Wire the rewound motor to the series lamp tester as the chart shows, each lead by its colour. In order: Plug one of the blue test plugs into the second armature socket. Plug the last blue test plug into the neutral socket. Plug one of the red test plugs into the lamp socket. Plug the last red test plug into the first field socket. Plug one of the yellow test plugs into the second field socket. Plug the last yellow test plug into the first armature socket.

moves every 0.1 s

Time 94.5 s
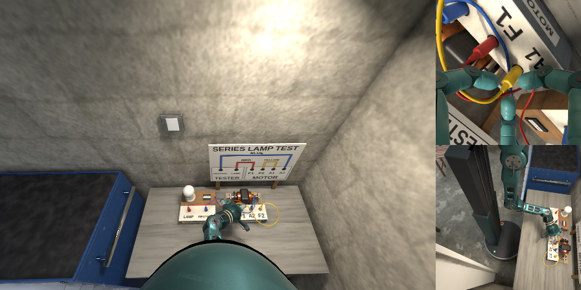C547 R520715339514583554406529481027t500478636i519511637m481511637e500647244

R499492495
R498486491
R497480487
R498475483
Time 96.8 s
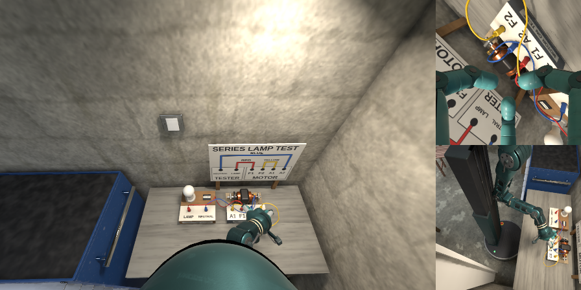C547 R541684320514583554406529480027t500478637i519511637m481511637e490644224

done
